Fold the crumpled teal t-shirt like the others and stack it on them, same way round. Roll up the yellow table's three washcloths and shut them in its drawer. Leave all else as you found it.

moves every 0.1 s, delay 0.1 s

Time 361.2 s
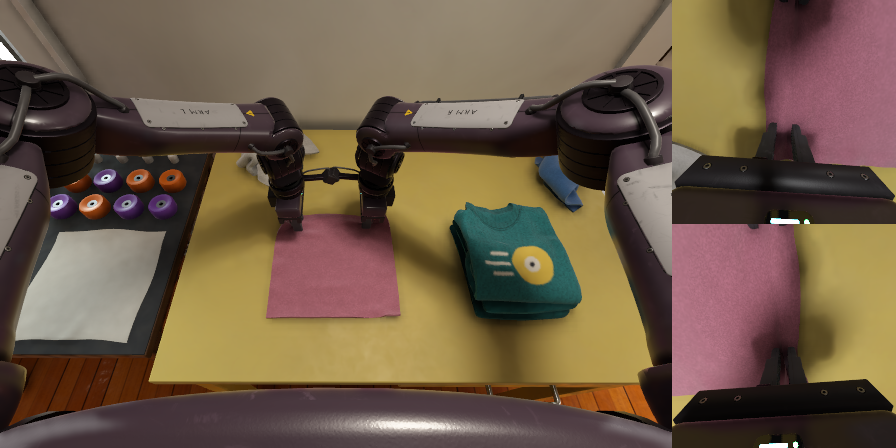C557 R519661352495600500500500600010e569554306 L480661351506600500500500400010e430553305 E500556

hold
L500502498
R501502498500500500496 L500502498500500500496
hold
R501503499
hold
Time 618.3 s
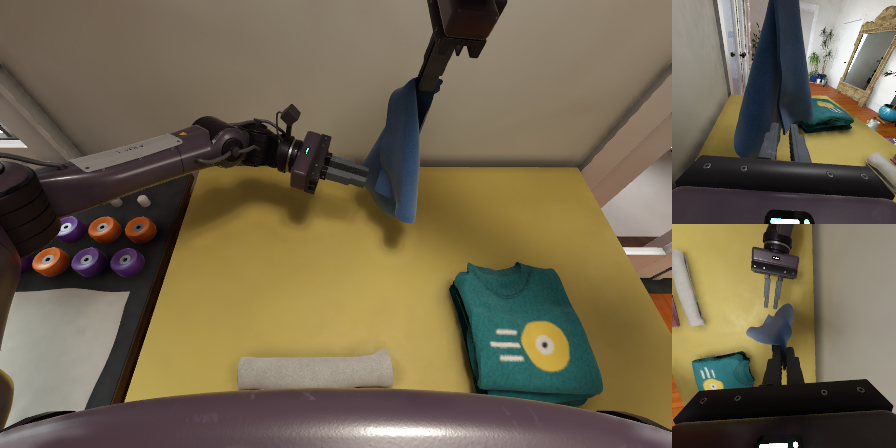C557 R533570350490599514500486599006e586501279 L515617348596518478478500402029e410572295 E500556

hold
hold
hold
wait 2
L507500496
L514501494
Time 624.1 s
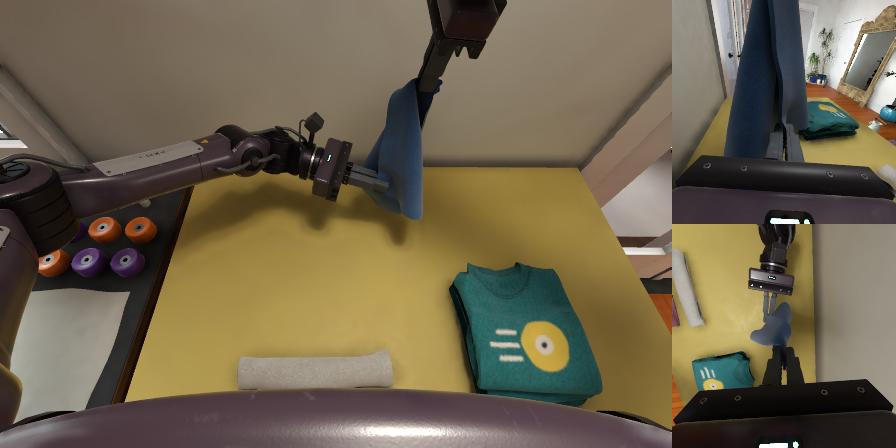C557 R533570350490599514500486599006e586502279 L526618344596517478477500403003e414574296 E500556

hold
hold
hold
hold
hold
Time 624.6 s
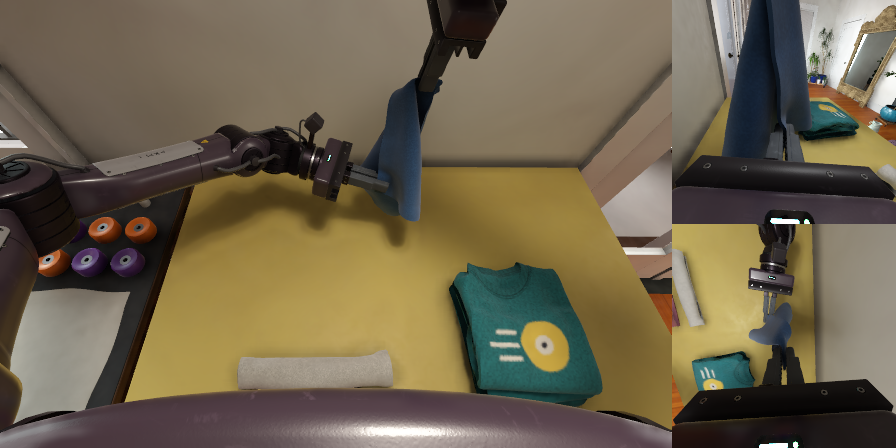C557 R533570350490599514500486599006e586502279 L526618344596517478477500403003e414574296 E500556

hold
hold
hold
R498503499 L487500500501499506500
R496507499499500501500 L473500502502498511500
R495508498 L468499502503497513500
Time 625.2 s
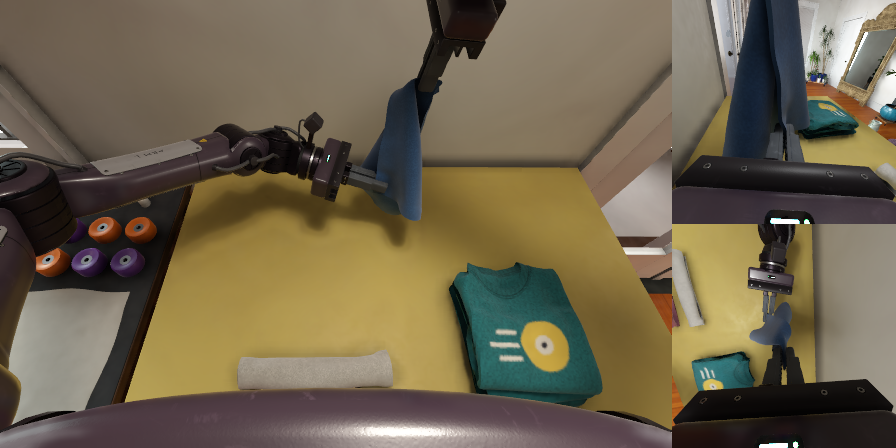C557 R532571350490599514500486599006e586502280 L522618344595523479479500402003e410570295 E500556

R495508498498499500500 L469500502503497513500
R495508498 L469500502503498514500
R495508499499500500500 L469500502503498514500
R496508500499500501500 L473497502503497514500
R495509500499500501500 L477494502502497513500
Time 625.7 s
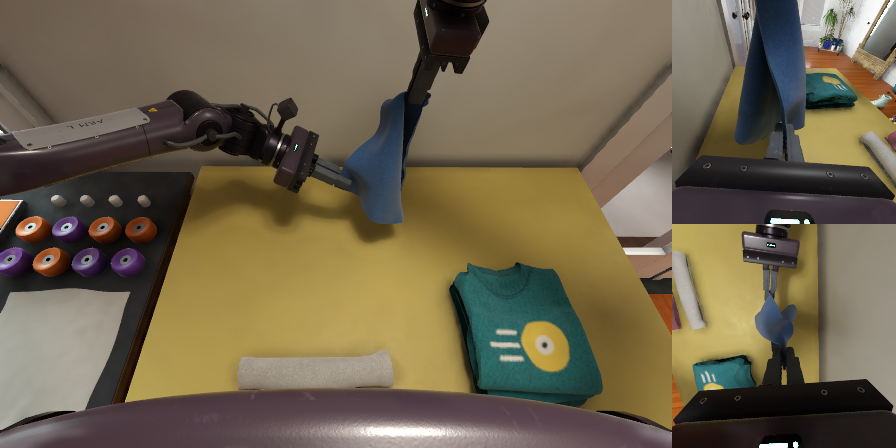C557 R530576350490599511500489599006e585504283 L505618346587548486484500401003e401557292 E500556

R495509500499500500500 L478492502502498514500
R495509500499500500500 L478493503502498514500
R495509500499500500500 L478493503502498514500e501475500
R495509500499500500500 L477493502502498513500e501475498
R495509500499500500500 L477492502502498514500e503478499
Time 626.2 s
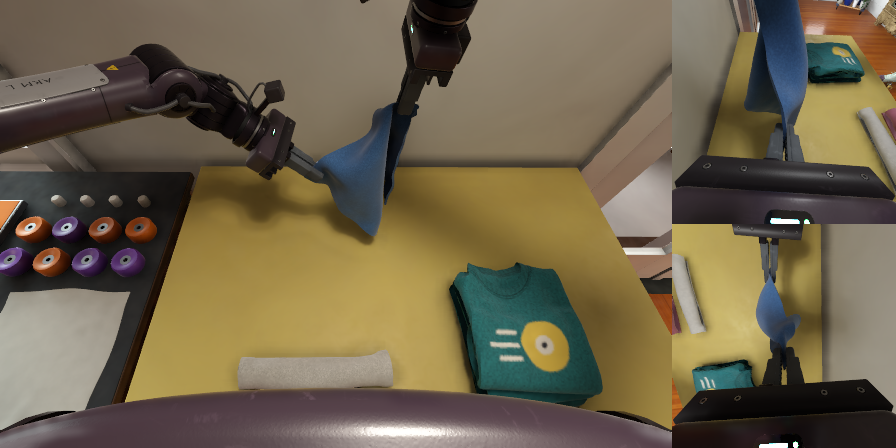C557 R527582350489599508500492600006e582507286 L492615348572569492488501401003e399544290 E500556

R495509500499500500500 L478491503502498514500e505480500
R495509500 L481488503502498514500
R495511500499500500500 L483487502502497515500
R495510500 L483485502502497515500
R496511500 L483484503502497515500
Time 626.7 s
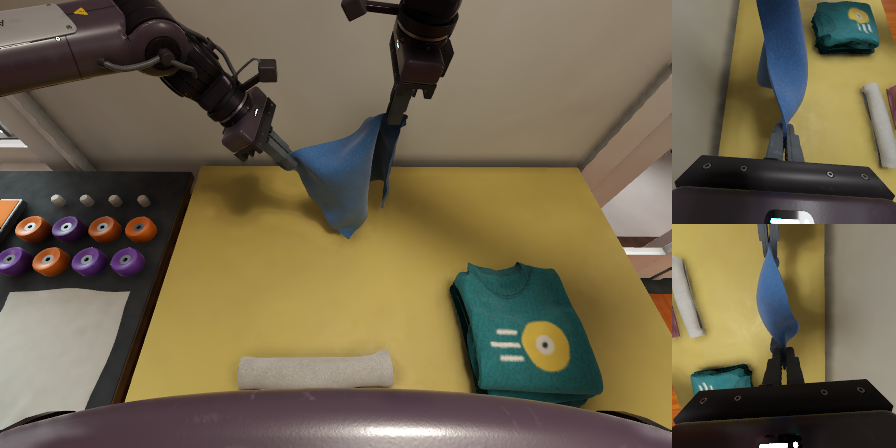C557 R523587351489599506500494600006e580509289 L481609350552586498493502400003e402531288 E500556

R495511500499500500500 L483484503501497516500
R495510501 L483484502501498516500
R496509501 L485481503501498515500
R498508501499500501500 L487478503501497514500
R498508501e491503505 L489477502501497514500
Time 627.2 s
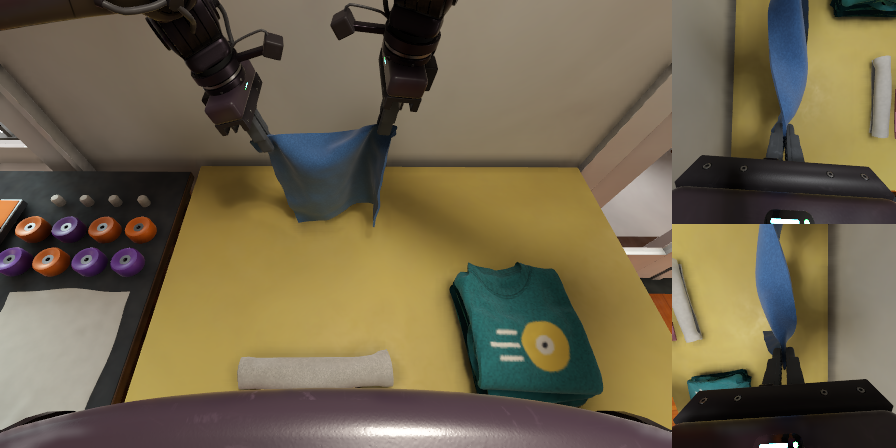C557 R521593352490599505500495600006e578512291 L472600352528596502496503400003e409522289 E500556

R498507501499500500500e490502505 L490479502500497513500
R499503500 L494486501500498508500
hold
hold
hold
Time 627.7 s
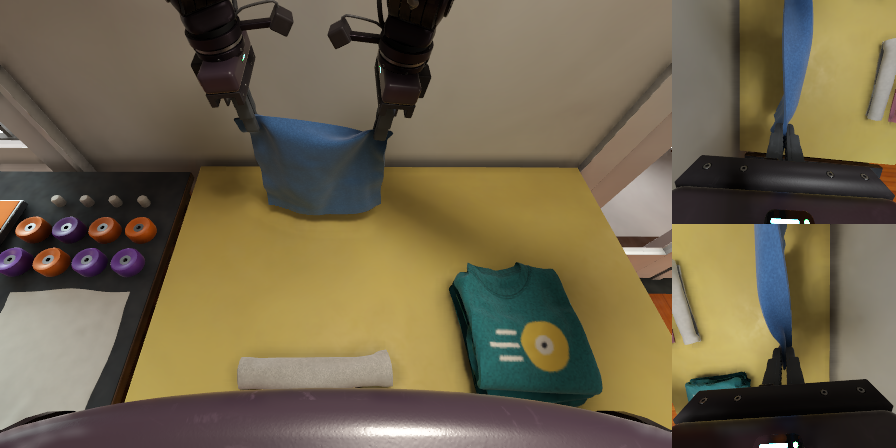C557 R520596353489599504500496600006e576513293 L467592354510599503500503400003e417514289 E500556

hold
L500499498
hold
hold
hold
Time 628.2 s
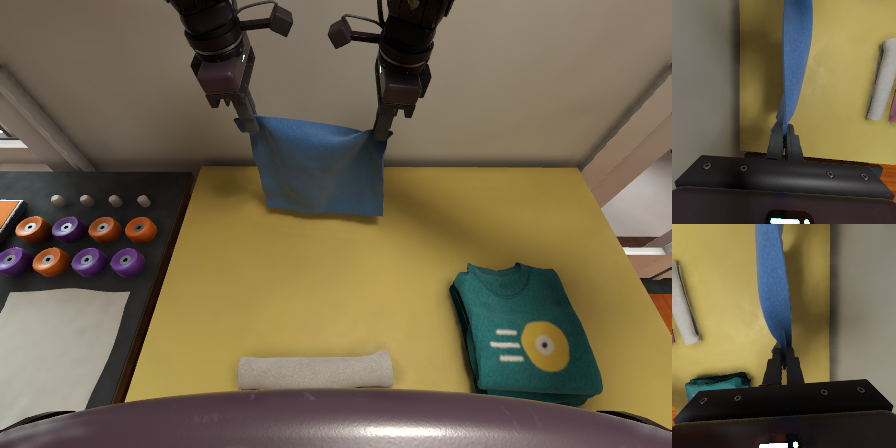C557 R520596353489599504500496600006e576513293 L467592354511599503500503400003e417514289 E500556

hold
L501500498
hold
hold
hold
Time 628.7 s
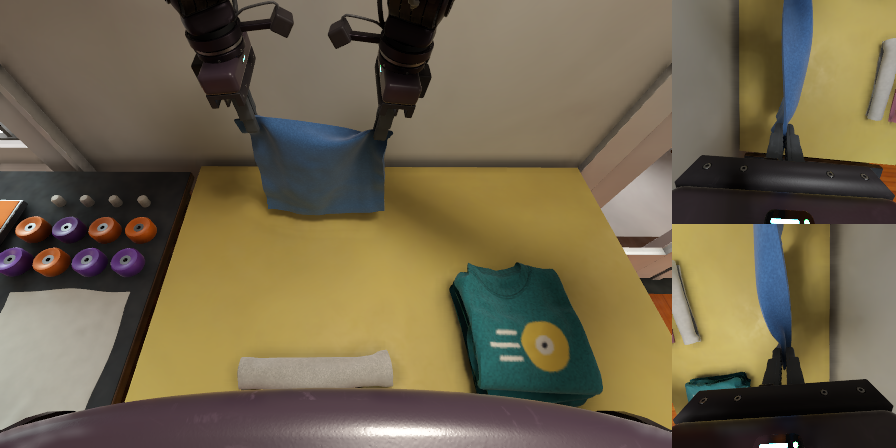C557 R520596353489599504500496600006e576513293 L468592353511599503500503400003e417514289 E500556

hold
hold
hold
hold
hold
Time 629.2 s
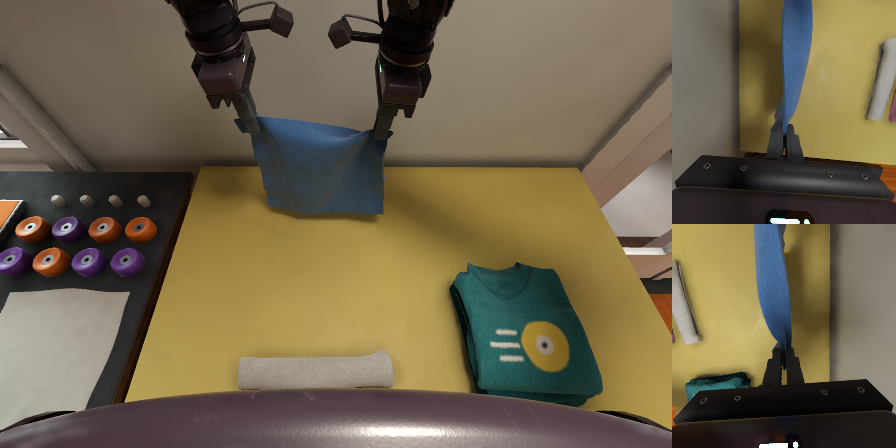C557 R520596353489599504500496600006e576513293 L468592353511599503500503400003e417514289 E500556

hold
hold
hold
hold
hold
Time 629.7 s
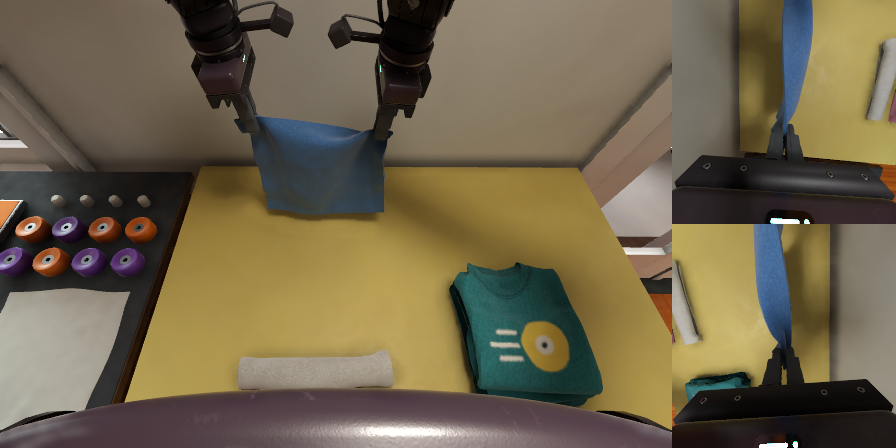C557 R520596353489599504500496600006e576513293 L468592353511599503500503400003e417514289 E500556

hold
hold
hold
hold
hold
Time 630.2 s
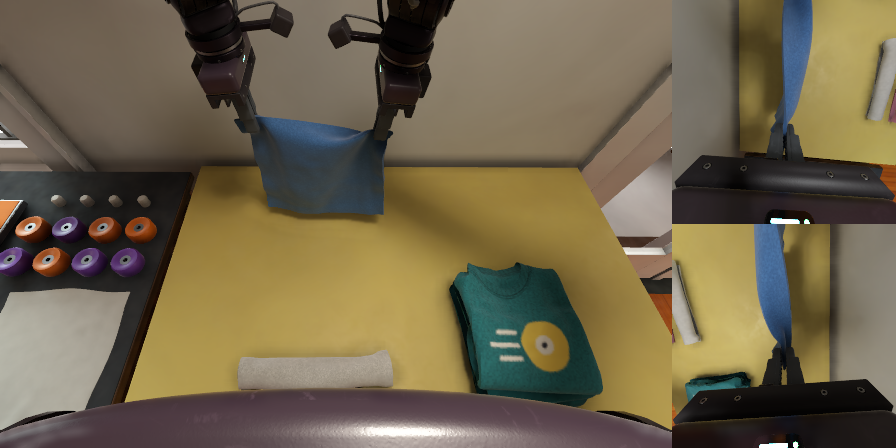C557 R520596353489599504500496600006e576513293 L468592353511599503500503400003e417514289 E500556

hold
hold
hold
hold
hold
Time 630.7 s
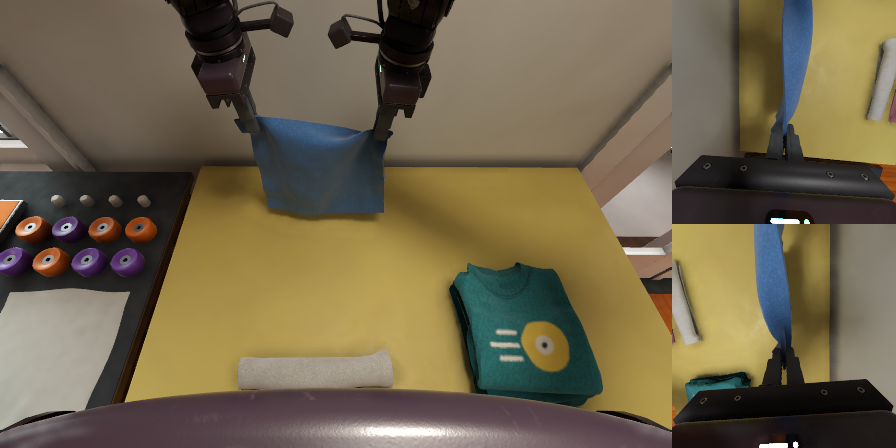C557 R520596353489599504500496600006e576513293 L468592353511599503500503400003e417514289 E500556

R500501497 L500500497
R501507491501500500500 L498506490501500500500
R501513483502499500500 L497513483503500500500
R500515479503499499500 L496516479504499500500e481505492
R500517478504500499500 L497516478504499500500
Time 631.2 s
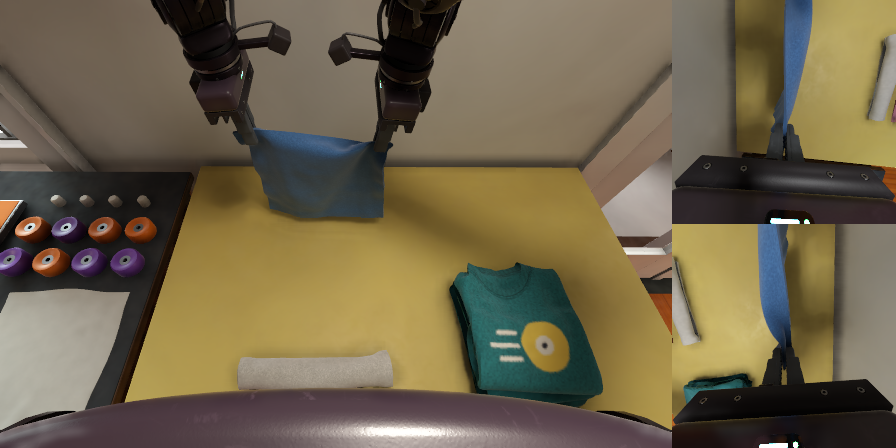C557 R520601348490599507499493600006e581514292 L466597347510599507500507400003e410515286 E500556

R501521476503500500500 L498520476503500500500
R501526475502500500500 L500526474502500500500
R501528475502500500500 L500528474502500500500
R501528474502500500500e508510502 L500527474502500500500
R501527473502500500500e506509502 L500527473502500500500
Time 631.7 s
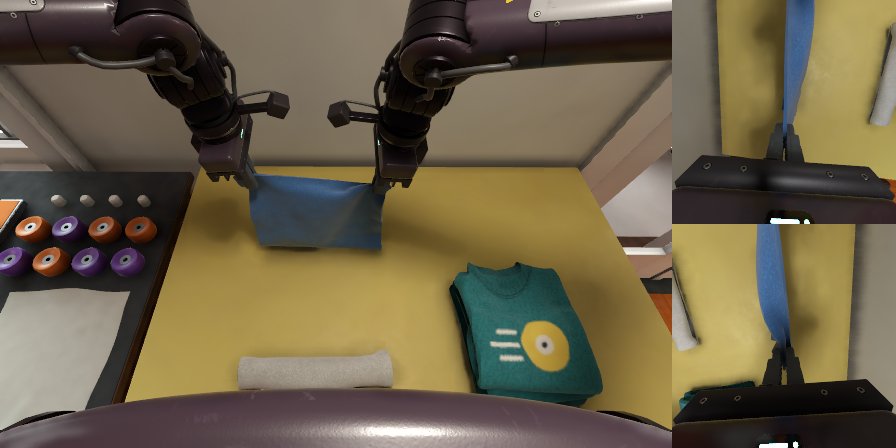C557 R520615335490599512500488599006e588519292 L466611334510599512500512401003e401522283 E500556

R501527473502500500500e505510503 L500527472502500500500
R501527473502500500500 L500528472502500500500
R501527475502500500500 L500527474503500500500
R501525477502500500500 L499526476e495510501
R500523478 L500524477e499509503
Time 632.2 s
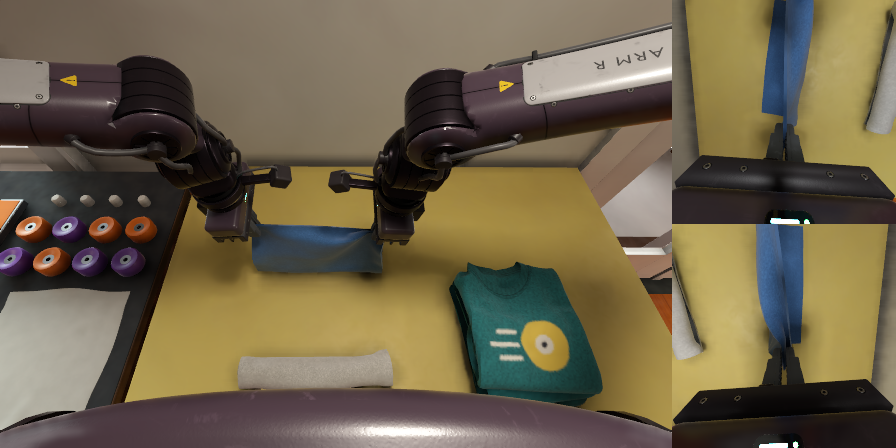C557 R520629322490598515500485599006e590524294 L466626321510598516500516401003e397527283 E500556

R500522479 L500523477e497514503
R501522479 L500523478501500500500e494522503
R501521480501500500500 L500523478e494522503
R500522479 L500523477e498517504
R500522479 L500523478501500500500e498517503
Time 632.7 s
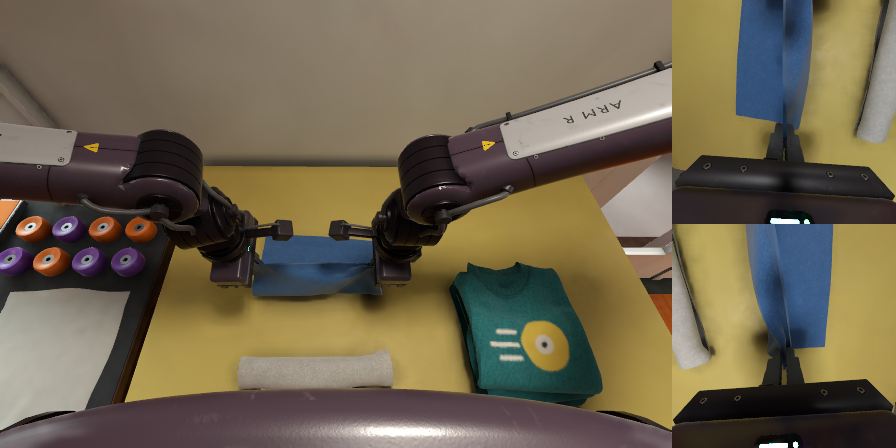C557 R520643310490598516500483599006e588532298 L466640308510598516500516401003e395538285 E500556

R501521480 L500523478e497523502
R501520482499500500500 L500523478499500500500e496524501
R501519482498500500500e498519505 L500522480498500500500
R500518483497500500500e503525503 L500522480497500500500e498522500
R501517484496500500500e503522502 L501521480496500500500e498523500
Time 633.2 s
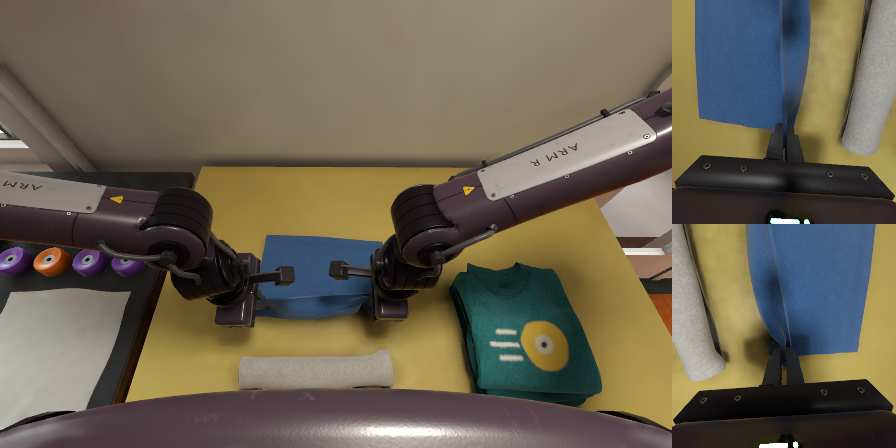C557 R520654300490599513500487599006e587542301 L466653297510599514500514401003e393550285 E500556

R501514486495500500500 L501516483495500500500
R501510488495500500500 L500511487495500500500
R501505492 L500506493496500500500
R500501497499500500500 L500501497
hold
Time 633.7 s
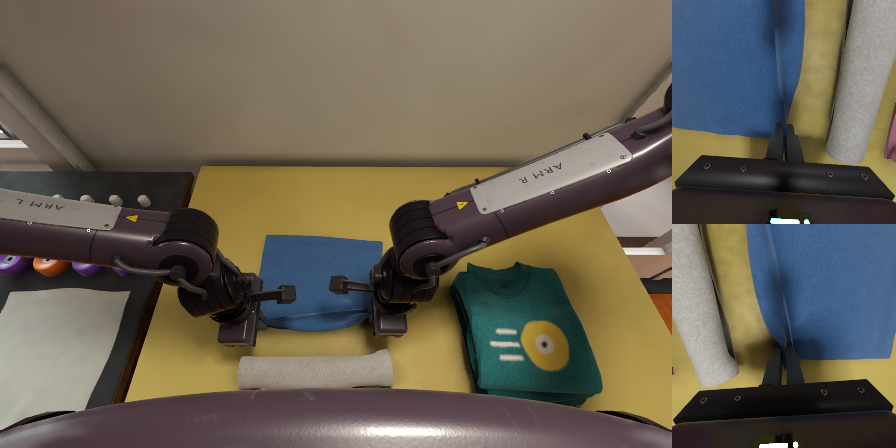C557 R520659296490599507500493600006e587546301 L466659292510599506500506400003e393554286 E500556

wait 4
L500500500
hold
hold
hold
R501501497499500500503 L500499498500500500510
R501501496498500500511 L500499496499500500515
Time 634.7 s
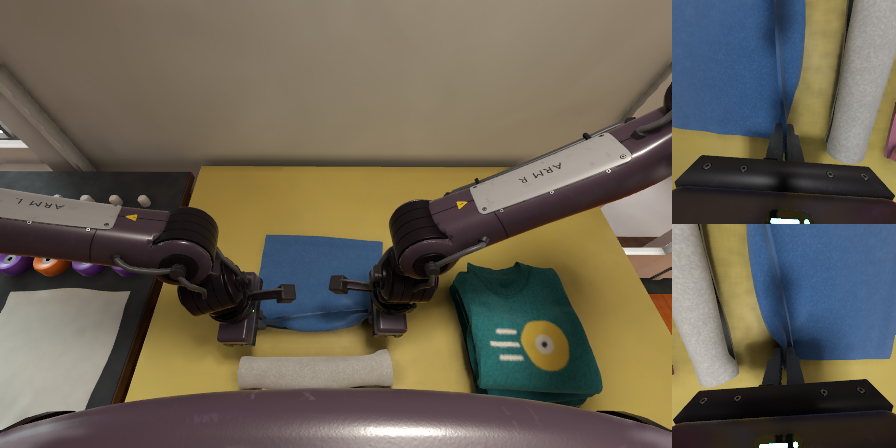C557 R520659296490599507500493600006e587546301 L466659292510599506500506400003e393554286 E500556

R501501495 L500499495
R501501495498500500520 L500499496499500500523
R501501495 L500500496499500500500
R501499496498500500515 L501498496499500500512
R501492496498500500500 L501492496498500500500
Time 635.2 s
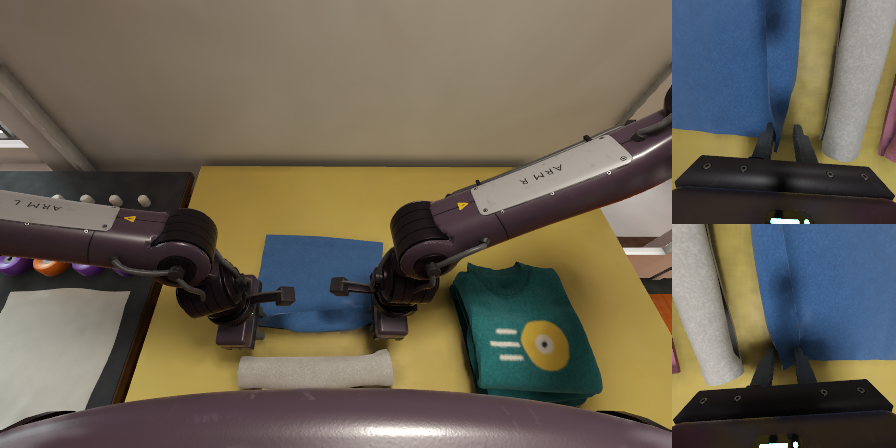C557 R520659293490599503500497600032e588547301 L466659290511599504500504400032e393554286 E500556

R500486497498500500505 L500486497498500500506
R500484497498500500500 L500484497498500500500
R500484499498500500500 L501484500498500500500
R499488511 L503489513
R498493524499500500503 L504493528e509493508
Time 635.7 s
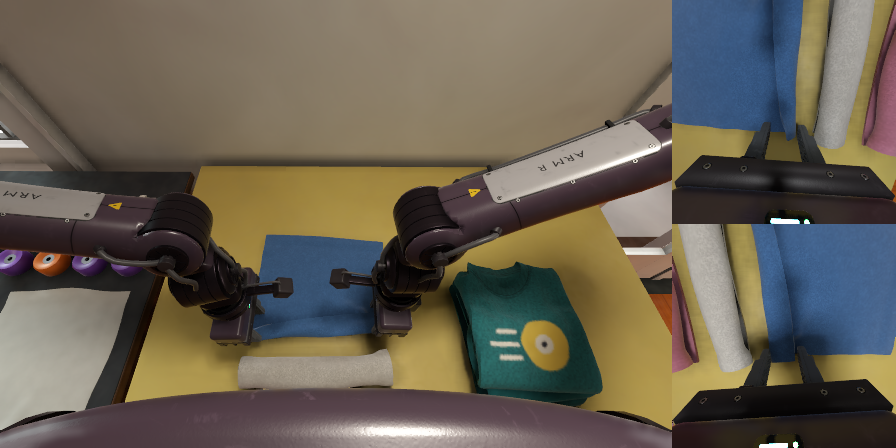C556 R520651295490599500500500600037e590542300 L466651292511599501500501400038e393550285 E500556

R498495530 L505495535e511492510
R498495530 L505495536500500500504e510495509
R498495529 L504494535e511495509
R498495529 L504495534
R498499527e489499504 L504500532
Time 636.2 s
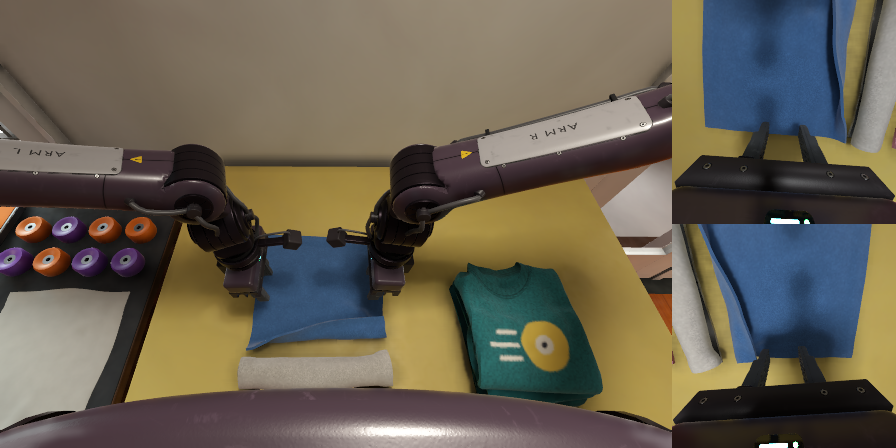C557 R519649311490599499500501600040e588540300 L468649311511599500500500400042e398547290 E500556

R498506525e488501505 L503506531
R498508525 L502508530
R499508524 L502508529
R499508524 L502507529
R499507522 L502507527
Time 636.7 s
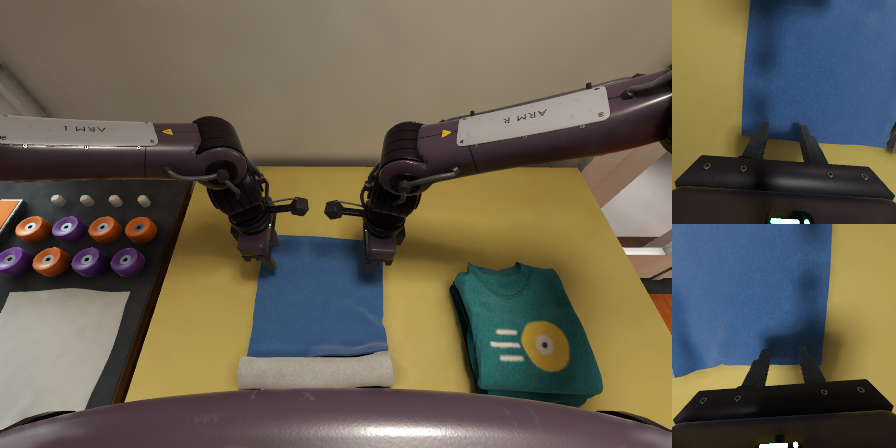C557 R518653324490599499500501600040e584542302 L470653327511599500500500400042e404549294 E500556

R500504513 L501504516
R500501504 L501500505
hold
R500499498 L500499498
hold
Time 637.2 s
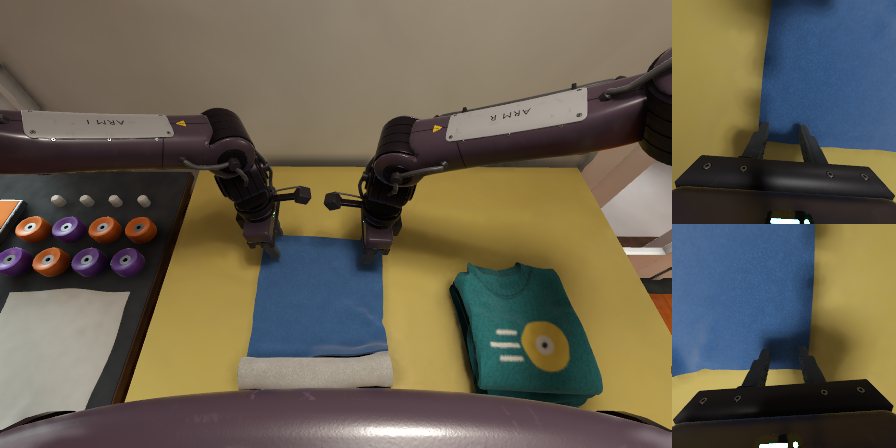C557 R517655329490599499500501600040e581544303 L470654333511599501500501400042e408550296 E500556

hold
R500506500501500500500 L500507499499499500500
R500512501 L501514499e507505505
R501514501 L501515499
R501511500 L500511499
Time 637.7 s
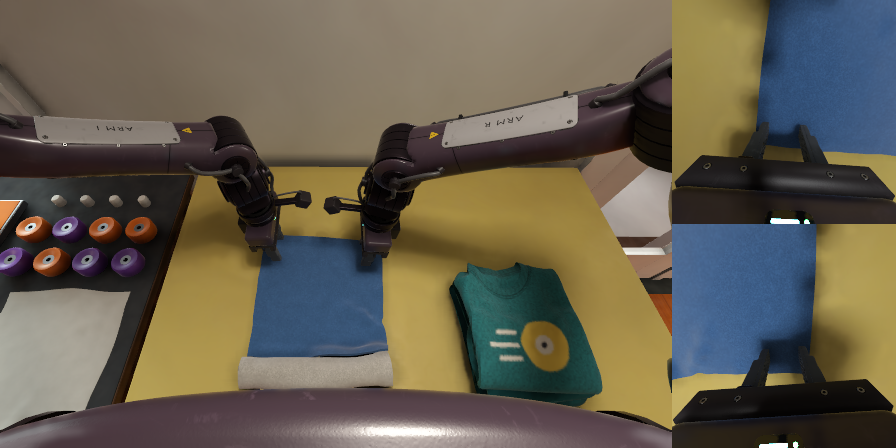C557 R518659330490599500500500600040e580546303 L470659333511599500500500400042e409552297 E500556

R500507498 L500506499
L500501499
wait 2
L500500499
R500500499
R500501499 L500501499
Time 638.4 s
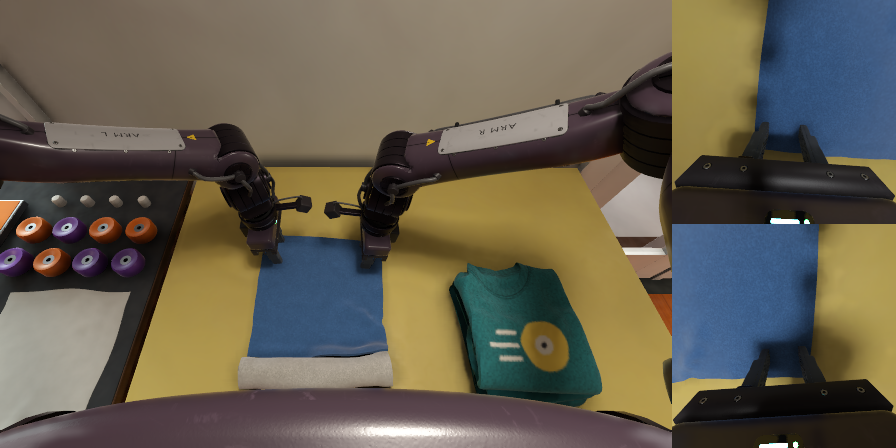C557 R517661330490599500500500600040e579548304 L470661333511599500500500400042e409553297 E500556

R500502499
hold
L501501498500501500500
R500502499500500500493 L501501498500501500490
L500501499500500500490
L500501499500500500490
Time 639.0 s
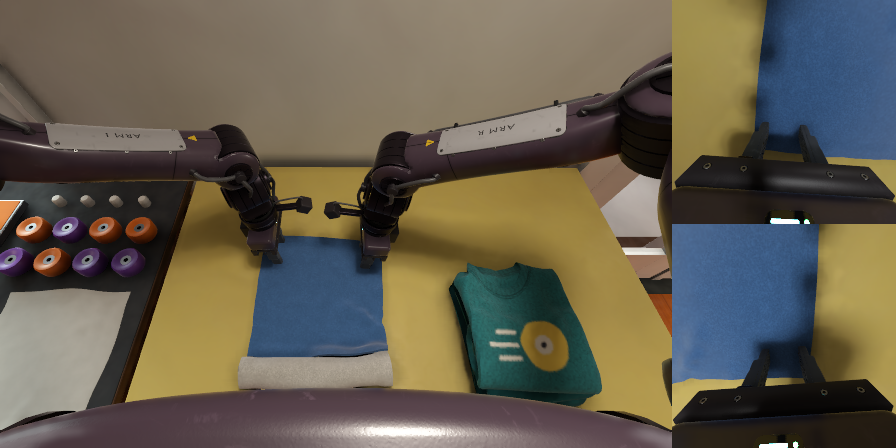C557 R517662330490599500500500600040e579548304 L470661333511599500500500400042e410553298 E500556

R500502499500500500504
R501502499500500500510 L500501499500500500503
hold
R501502499500500500490 L501501499500500500496
R500502498500500500490
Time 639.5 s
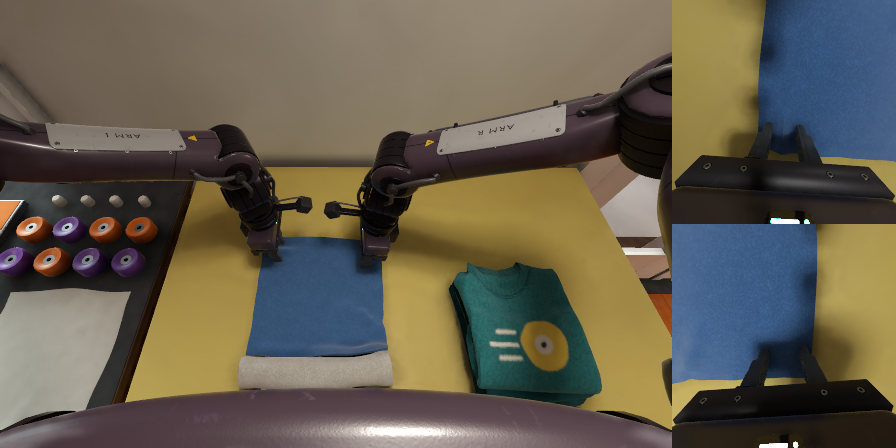C557 R517662330490599500500500600044e579548304 L470661333511599500500500400033e410553298 E500556

R500502498500500500490
R500502498500500500490
R501502499500500500492
R501502499500500500504
R501502498500500500490 L500501499500500500493
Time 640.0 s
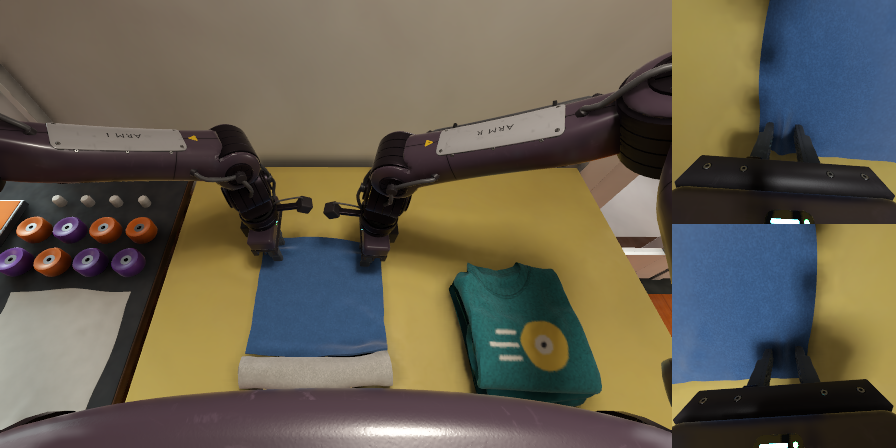C557 R517662330490599500500500600028e579548304 L470661333510599500500500400029e410553298 E500556

hold
hold
R501502499500500500490
hold
R501503499500500500504
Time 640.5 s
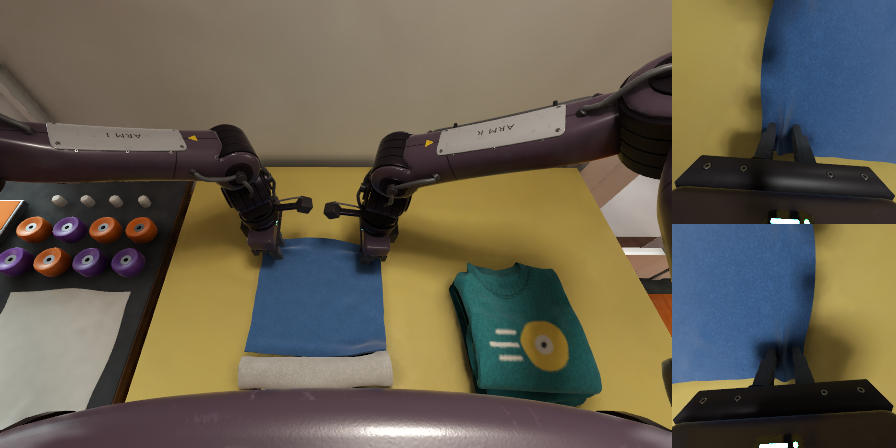C557 R517662330490599501500499600020e579548304 L470661333510599500500500400022e410553298 E500556

R501503499500500500497 L500501498500500500494
R501502499
R501502499500500500496
R501503498500500500490
R501503498500500500490 L500502499
R501502498500500500503 L500501499
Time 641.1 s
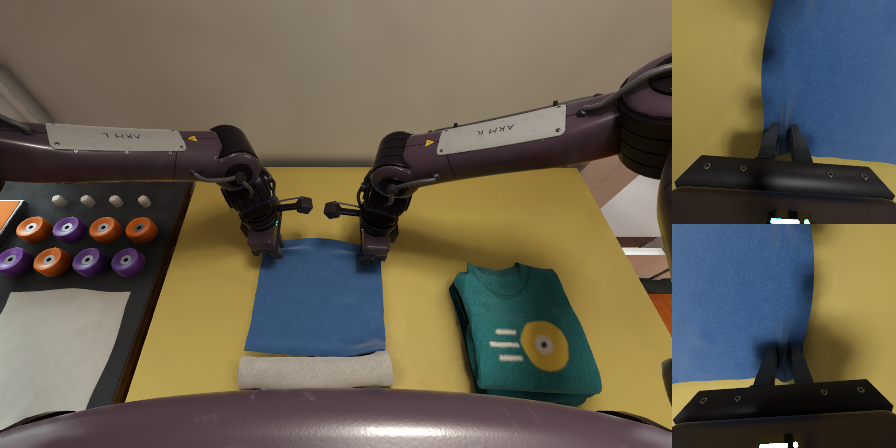C557 R517662330490599501500499600015e579548304 L470661333510599500500500400017e410553298 E500556

R501503499500500500496 L500501499500500500493
hold
R501503498500500500495
R501503498
hold
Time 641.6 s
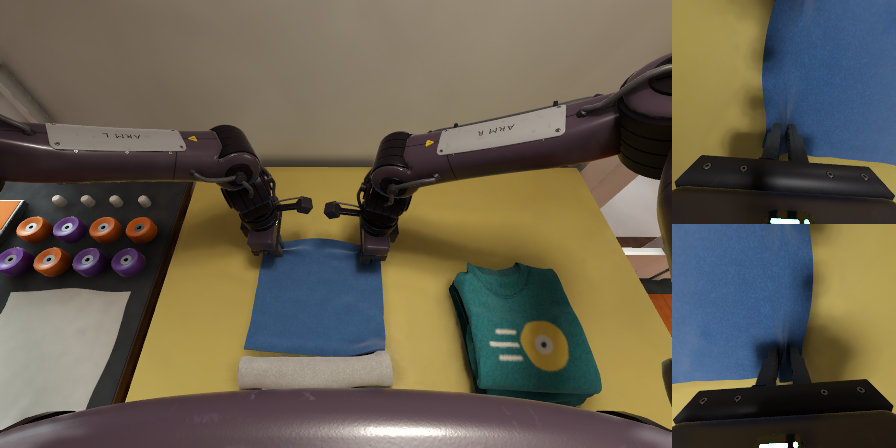C557 R517662330490599501500499600012e579548304 L470661333510599500500500400010e410553298 E500556

hold
R501503498500500500494 L500501499500500500495
R501503498500500500494 L500501499500500500495
L500501499500500500495
hold
